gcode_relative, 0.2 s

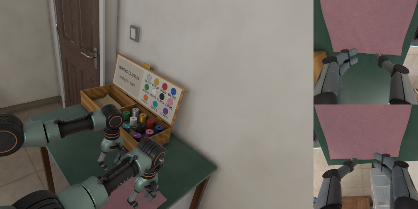R 609 -104 74, 0 3 -100, 100 2 0, 37, tips 0 -27 146, 12 26 147, -12 27 147. L 605 100 74, 1 -3 -100, -100 -2 -1, 37, tips 0 28 146, 12 -27 147, -12 -26 147. Base. Camera 289 -436 736, 60 62 -50, 76 -64 13

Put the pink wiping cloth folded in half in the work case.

T1 G91 G1 X-2.8 Y0.5 Z-19.2 A-0.7 B0.0 C0.0 S36.7
T2 G91 G1 X-3.2 Y-0.4 Z-19.1 A0.9 B0.3 C0.1 S37.4
